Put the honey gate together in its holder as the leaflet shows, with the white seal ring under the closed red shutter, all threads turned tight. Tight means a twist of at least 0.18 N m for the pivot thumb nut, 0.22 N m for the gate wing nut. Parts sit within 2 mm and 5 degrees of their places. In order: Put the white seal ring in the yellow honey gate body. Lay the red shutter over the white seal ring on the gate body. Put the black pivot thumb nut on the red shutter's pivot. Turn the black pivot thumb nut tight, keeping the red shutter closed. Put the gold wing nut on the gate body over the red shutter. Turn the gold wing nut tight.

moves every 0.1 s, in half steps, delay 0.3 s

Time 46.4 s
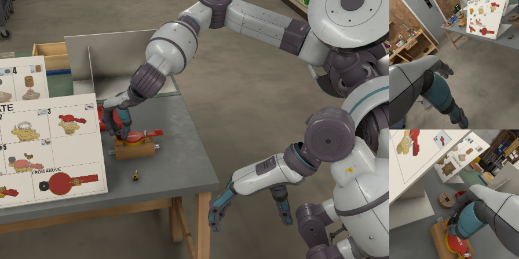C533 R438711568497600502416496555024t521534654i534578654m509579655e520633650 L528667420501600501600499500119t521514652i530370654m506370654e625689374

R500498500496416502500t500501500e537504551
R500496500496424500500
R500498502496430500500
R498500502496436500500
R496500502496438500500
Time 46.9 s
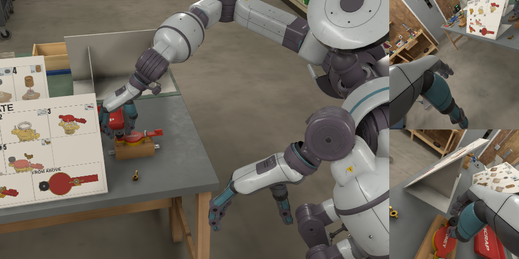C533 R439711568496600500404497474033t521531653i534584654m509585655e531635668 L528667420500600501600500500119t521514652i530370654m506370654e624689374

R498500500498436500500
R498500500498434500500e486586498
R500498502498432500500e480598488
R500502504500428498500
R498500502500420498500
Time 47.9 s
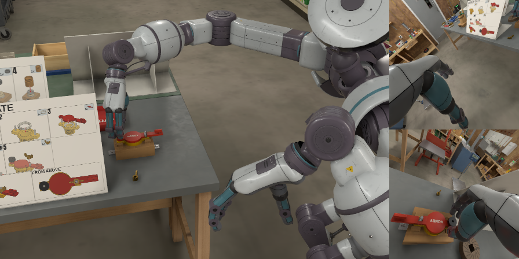C533 R439710568499600496492496400033t521531653i534584654m509585655e526661665 L528667420500600500600500500119t521514652i530370654m506370654e625689374

R500502496504390500500t500504500i500496500m500495500e443482359
R500504498504394500500t500508500i500492500
R502502498504426498500t500510500i500495500m500495500
R502502498t500503500i500495500m500495500
Rt500498500i500499500m500495500
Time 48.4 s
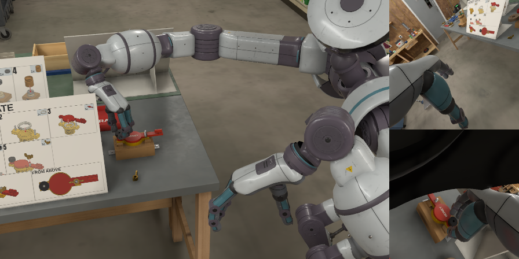C533 R439711569502600496574496433031t521532653i534583654m509583655e511662637 L528667420501600500600499500119t521514652i530370654m506370654e624689374

R502500500t500502499i500498499m500499499
R502500500502498500500t501508498i499497499m499499498
Rt501508498m499500499
Rt500505499i500498500
Rt500505499i500497499m500498499
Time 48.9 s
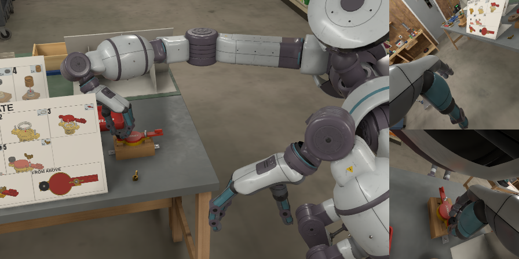C533 R439711568504600498592496460021t521536653i534577655m509577655e508661625 L528667420501600500600499500119t521514652i530370654m506370654e625689374

R500500500500514500500t500506499m500497499
R500502498500552500500e515504558
R500502500500590500500t501507498i499497499
R500500502498612500500t501508498i499496499e547510635
R502500502496616500500t501509498i499495499
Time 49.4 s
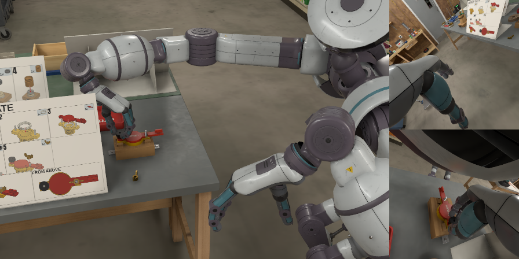C533 R439711568503600499591496458019t521538653i534577654m509578654e508661625 L528667420501600501600499500119t521514652i530370654m506370654e625689374

R500498500496616500500m500497499e569500636
R502500498496610500500t502509498
R500500498494600502500e562480599
R502500498494590502500
R500500498496582502500
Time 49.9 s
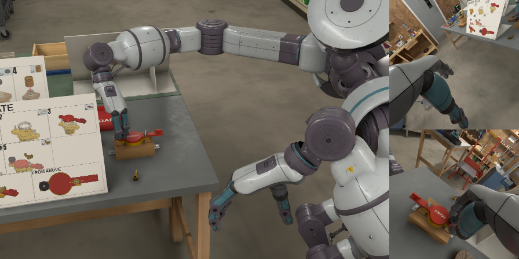C533 R439712568502600499525499403018t520538653i534577654m509577654e519662654 L528667420500600501600500500119t521514652i530370654m506370654e624689374

R500500498496574502500e535454541
R500500496498568502500
R500500498498566502500
R500502498498566502500e510474510
R500502498500566502500
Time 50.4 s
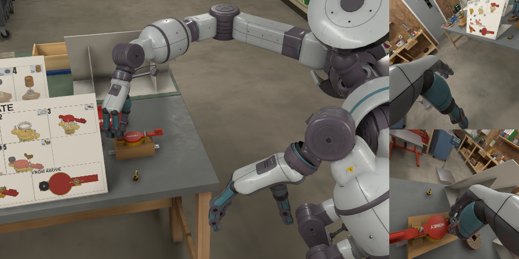C533 R439712568499600498450498413018t521538653i534576654m509576654e531654671 L528667420500600501600500500119t521514652i530370654m506370654e625689374

R498502498500568500500
R498502496502572500500
R498504498502580500500
R498504498502588500500e463486449
R496504498502600500500
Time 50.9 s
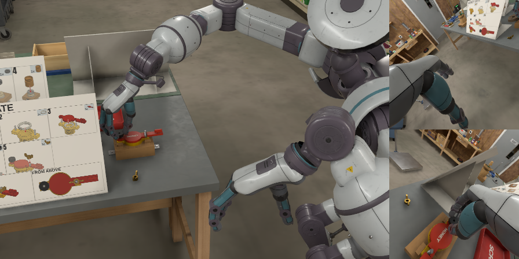C533 R439711568498600498411497455018t520538653i534576654m509576654e533646673 L528667420500600500600500500119t521514652i530370654m506370654e624689374

R496504498504608498500e440482405
R496504498504614498500
R496504500506604498500t504510498m500499500e441490391
R498504500506566498500
hold
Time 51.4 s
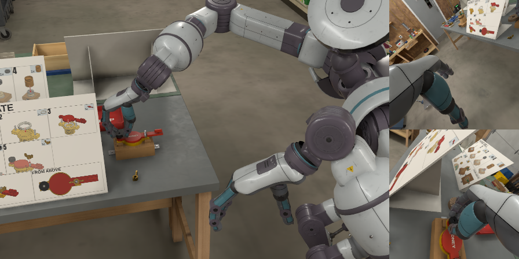C533 R439711568497600499405498532018t520538653i534576654m509576653e524643660 L528667420501600500600499500119t521514652i530370654m506370654e624689374

R498504502504506500500
hold
hold
R498504500502498498500
R500504502502496498500t501505499i499498499m500499500
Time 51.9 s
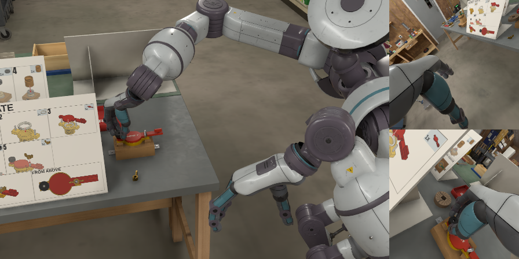C533 R439711568497600501431497573018t521538653i534576654m509577654e517642646 L528667420501600501600499500119t521514652i530370654m506370654e624689374

R500502502500494498500t500499500i500499500m500499500
R500502500500494500500i500501500m500501500
R500502500500492500500t500499500
R500500500502484500500t500499500i500501500m500502500
R500496500502472500500t500498500i500502500m500502500
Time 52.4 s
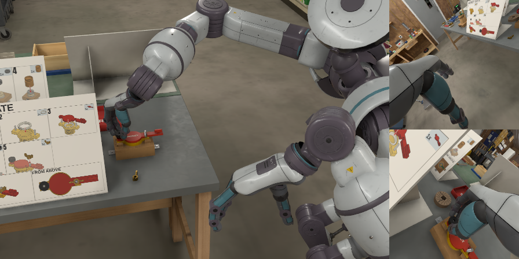C533 R439711568497600502430497571019t521537653i534577654m509577654e517642647 L528667420500600501600500500119t521514652i530370654m506370654e624689374

R500496500500444500500t500495500i500506500m500506500e529494553
R500496502498414500500t501496500m500507500
R502496504498394500500m500505500e558506597
R504498504498392500500m500501500
R502496502496402502500e552502573
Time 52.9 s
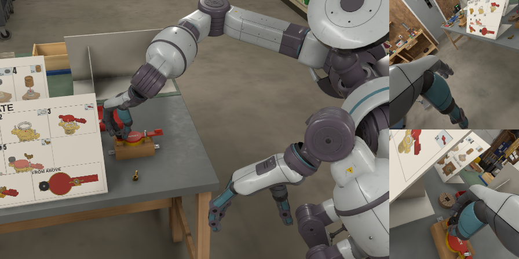C533 R438711567497600502416496554025t520534653i534580655m509580654e519642652 L528667420501600501600499500119t521514652i530370654m506370654e625689374

R500498502496414502500
R498496502496422502500e529506537
R498498502496428500500
R498498504496432500500
R498502502496434500500
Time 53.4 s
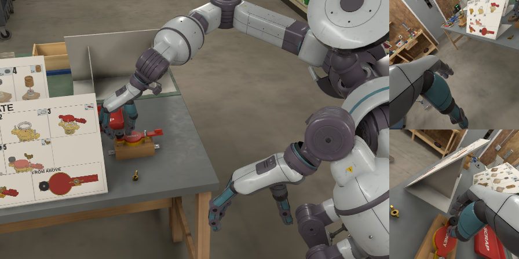C533 R439711568497600501404497473032t521532653i534584655m509584654e531643670 L528667420500600501600500500119t521514652i530370654m506370654e624689374

R498500500498432500500
R498500502498432498500e484568488
R498500502498432498500
R498502502500428498500
R498498500500420500500e457536445
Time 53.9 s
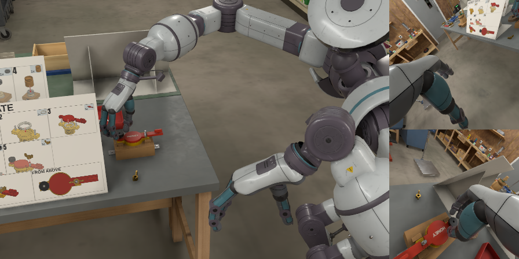C533 R439711568497600498436497423032t521532653i534584655m509584654e533649673 L528667420500600501600500500119t521514652i530370654m506370654e625689374

R500500498500410498500
R498502498500402498500e440520405
R498504498502394498500
R498500498502390500500e433496372
R502504496502390498500t500503500i500498500m500499501
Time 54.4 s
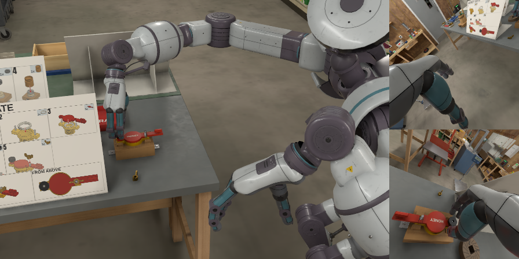C533 R439710568499600497497497400032t521532653i534584655m509584654e525662664 L528667420500600500600500500119t521514652i530370654m506370654e624689374

R500504496504390498500t500506500i500495500m500495501e447482359
R500504496504402498500t500505500m500492500
R500500496504440498500t500504500i500495500m500494500
R502500498504476498500t500501500i500495500m500495500
Ri500499500m501500500
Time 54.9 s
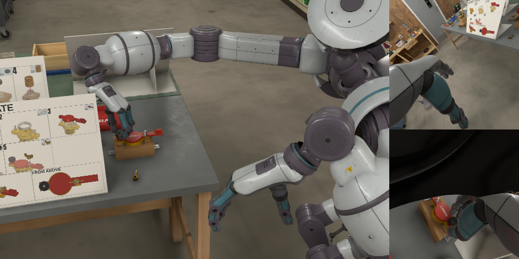C533 R439711568502600496578496438028t521534653i534582655m509583655e511663635 L528667420501600500600499500119t521514652i530370654m506370654e624689374

Rt500504499i499498499m500499499
R500500500502502500500t501508498i499498499m500499499
R500500500502532500500t501507498m500498499
R500500500502574500500t501507498i500496499m500497499e526508585
R502500504500604500500t501507499m500496499
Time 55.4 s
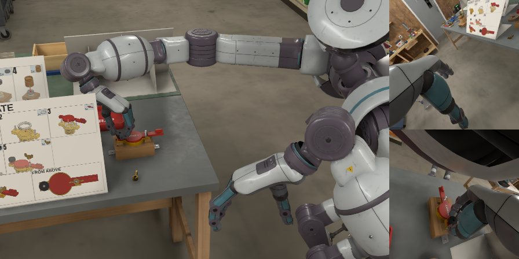C533 R439711568504600498592496461021t521536653i534578655m509577655e508661625 L528667420501600500600499500119t521514652i530370654m506370654e624689374

R502498504498614500500t501508498i499495499e557514641
R502500502496614500500t501509498e565508638
R502500500494612500500t502510498
R504500500494604500500e567490612
R502500500494594502500
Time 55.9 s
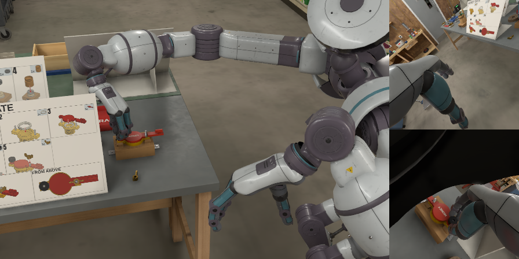C533 R439712568502600500553499415018t521538653i534577654m509576654e514663644 L528667420500600501600500500119t521514652i530370654m506370654e624689374

R502500498496586502500m500496498
R502500498496578502500e541462553
R502500498496572502500
R502500498498568502500
R502502496498566500500
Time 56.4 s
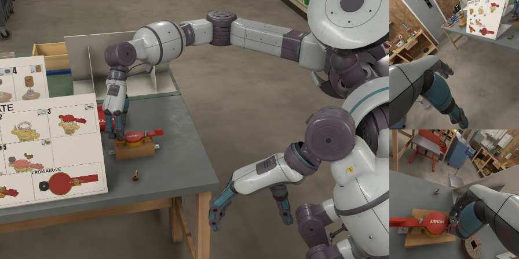C533 R439712568500600498469498405018t521538653i534577655m509575654e528659669 L528667420500600501600500500119t521514652i530370654m506370654e624689374

R502502496498566500500
R502502496500566500500
R502502496500568502500
R502502496502576500500
R500502496502584500500
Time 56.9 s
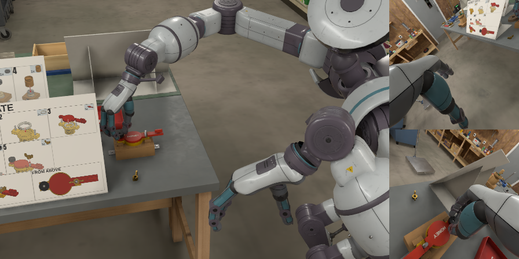C533 R439712568499600497421497439018t520538653i533577655m509575654e533650674 L528667420501600501600499500119t521514652i530370654m506370654e624689374

R500502494502592500500t504510498e459486443
R498504496502602500500
R498504496502612500500e440486405
R498504496504616498500
R498502496506592500500
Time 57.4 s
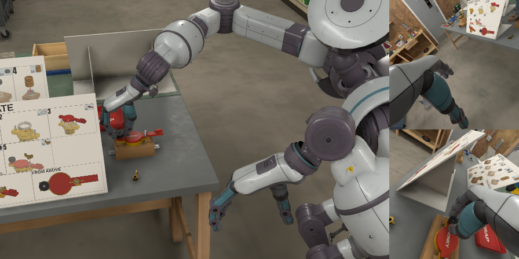C533 R439712568497600499400497502018t520538653i533577655m509576654e528647667 L528667420501600500600499500119t521514652i530370654m506370654e624689374

R498504496506550500500e471500443
R498504500
hold
hold
R500502498500496500500t502509498m500497500
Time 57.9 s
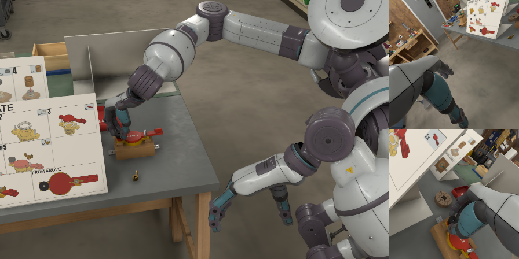C533 R439711568497600501431497572018t521538653i533577655m509575654e517646648 L528667420501600501600499500119t521514652i530370654m506370654e624689374

R500502500500494500500t501504499i500498499m500499500
R500502500500492500500t500499500i500501500m500500499
R500502500500492500500m500500499
R500500500500486500500t500499500m500501500
R500496500500474500500t500499500i500501500m500501500
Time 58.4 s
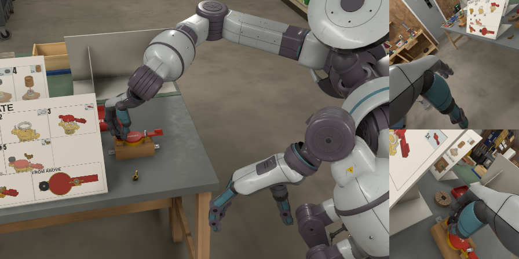C533 R439711568497600502430497571018t522538653i534578655m509576654e517645648 L528667420500600501600500500119t521514652i530370654m506370654e624689374

R500496500500442500500t500497500i500502500m500503500e529496553
R500496500500412500500t500494500i500506500m500507500e546498579
R502496502498396500500t500496500m500508500e558506595
R502496504496394502500i500503500m500506501e560512591
R500498504496400502500m500502501e552500571
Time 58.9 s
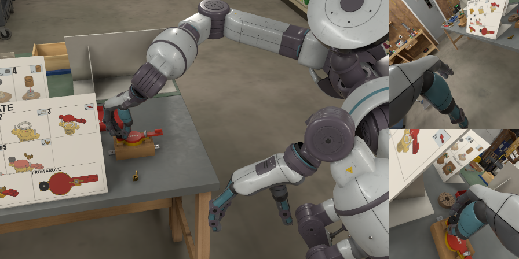C533 R439711568497600502416497554023t521536653i534580655m509578654e519645653 L528667420501600501600499500119t521514652i530370654m506370654e624689374

R498496502496410502500
R498496502496420500500m500499500e529508537
R498500502496426500500
R496500504496430500500
R498500502496432500500e500528504
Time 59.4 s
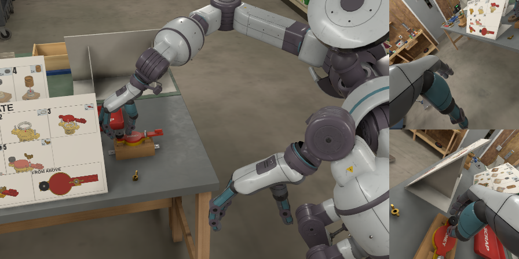C533 R439711568497600500404497472033t521532653i534584655m509585655e531645671 L528667420500600501600500500119t521514652i530370654m506370654e625689374

R498498502498432500500e492520492
R498498500498432500500
R496498500498432498500
R498504502498426498500e465546461
R498502500500418498500
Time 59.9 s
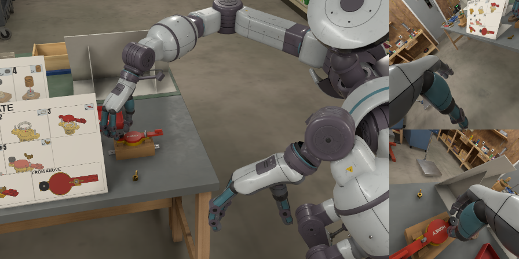C533 R439711568498600498438497421033t521532653i534584655m509585655e533650673 L528667420500600501600500500119t521514652i530370654m506370654e624689374

R498502500500410498500
R498500496502402498500e438520401
R498502498502394498500
R500500496502390500500e433496370
R500504496502390498500t500504500i500496500m500496500
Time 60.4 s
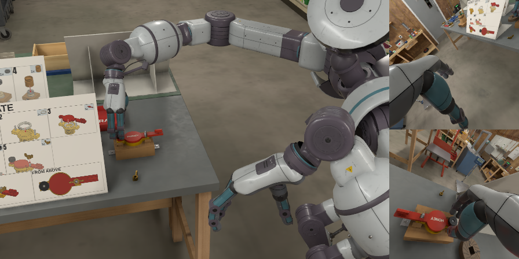C533 R439711569499600497501497400032t521532653i534584655m509585655e524660663 L528667420501600500600499500119t521514652i530370654m506370654e624689374

R500504496504390500500t500505500i500494500m500495500e445484359
R500504496504408498500t500505500i500494500m500495500
R500500498506448498500t500505500i500494500m500495500
Rt500499500i500495500m500495500
R502500502504498500500t500502499i500498499m500499499
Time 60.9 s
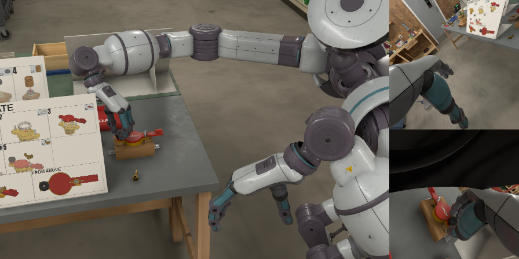C533 R439711568502600496580496441027t522534653i534581655m509582655e510661633 L528667420501600500600499500119t521514652i530370654m506370654e624689374

R502500500t500506498i499497499m500499499
Rt501511497i499497498m500499498
Rt501508498i499497499m500499499
Rm500498499
R500500500500502500500t501506499i500496499
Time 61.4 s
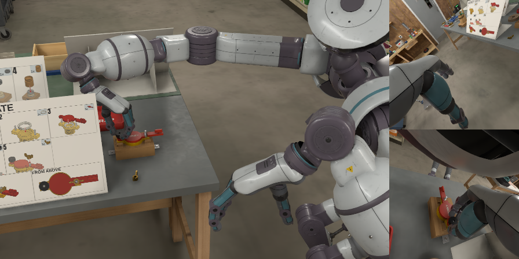C533 R439711568503600499592497460020t521536653i534577655m509577654e508660625 L528667420501600500600499500119t521514652i530370654m506370654e624689374

R500500500500536500500
R500500500500578500500e526508589
R502500504498606498500
R502498504498614500500t502508498i499495498m500497499e557506641
R502498504496614500500t502509498
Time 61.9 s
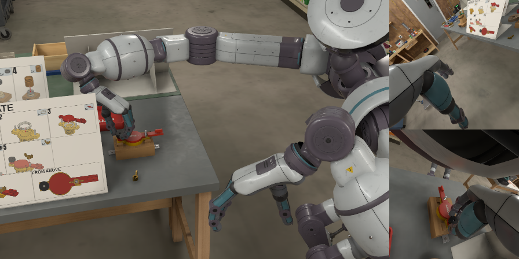C533 R439712568503600499588497454019t521537653i534577655m509577654e508660627 L528667420501600501600499500119t521514652i530370654m506370654e624689374

R502498502496614500500t502510498i498494499e569490628
R504500502494606500500
R504498500494594502500e560470589
R504498500496584502500i499494498
R504498498496576502500
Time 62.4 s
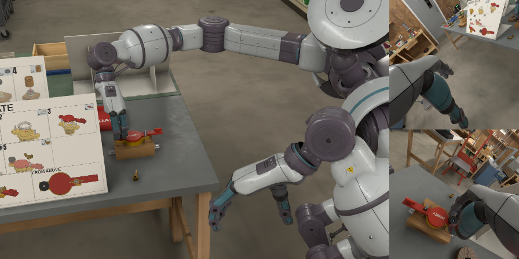C533 R439712568502600499514499401018t521538653i534577654m509577653e521661657 L528667420500600501600500500119t521514652i530370654m506370654e624689374

R502500498496570502500e529454531
R502500498498566502500
R502500498498564502500
R504502498500564500500
R502502498500564500500t504510497
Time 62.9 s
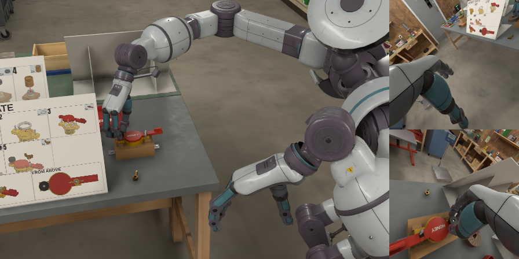C533 R439712568500600498445498417018t520538653i534577655m509577654e532651672 L528667420501600501600499500119t521514652i530370654m506370654e624689374

R502500498500566500500
R502500498500572502500
R500500496502578500500
R500502496502586500500
R500502496504598500500e450482427
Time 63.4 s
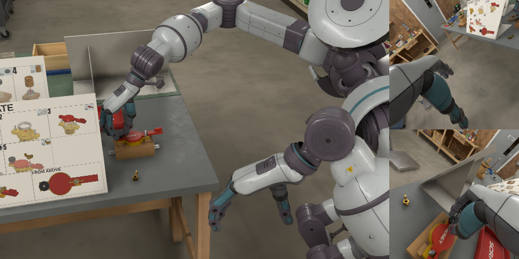C533 R439712568498600498409497459018t521538653i534577655m509577654e533643672 L528667420501600501600499500119t521514652i530370654m506370654e625689374

R500502496504608500500
R498502496504614498500e435484388
R498502496504598498500
R500500498504558500500
hold
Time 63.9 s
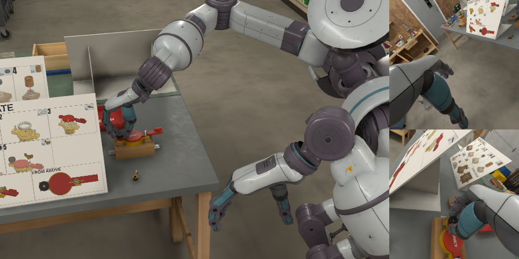C533 R439712568497600499403497525018t521538653i534577655m509577653e524640659 L528667420501600500600499500119t521514652i530370654m506370654e624689374

hold
hold
R500502498502500498500t503508498
R498500498502498498500t501504499i499497499m500498499
R500500500500494500500t500499500i500501500m500501500
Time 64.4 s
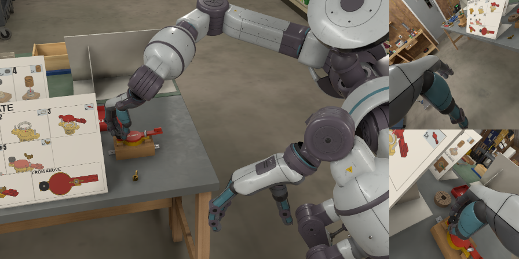C533 R439712568497600501431497572018t522538653i534577655m509577653e517640646 L528667420501600500600499500119t521514652i530370654m506370654e624689374

R500500500500492500500
R500498500500492500500i500501500m500501500
R500498500500486500500t500499500i500501500m500501500
R500496500500474500500t500498500i500501500m500502500e515494528
R500496502500444500500t500496500i500504500m500505500
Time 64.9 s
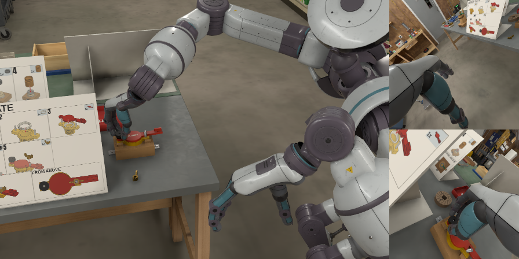C533 R439712568497600502428497570021t521537653i534578655m509578654e517640647 L528667420501600501600499500119t521514652i530370654m506370654e624689374

R500496502498414500500m500505500e546498581
R502496504498396502500t500498500m500503500
R502496504496392502500t500499500i500502500e558512591
R502498504496402502500e550508573
R498496502496414502500m500500501e537502553
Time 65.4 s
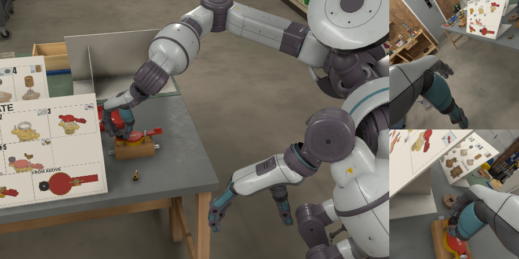C533 R439711568498600502408497539028t521534653i534582655m509583654e522639656 L528667420500600501600500500119t521514652i530370654m506370654e624689374

R498496502496422500500
R498500502496428500500t500499501m500501501e517520526
R496500504496432500500
R498498502496434500500
R498498500498432500500e492564500
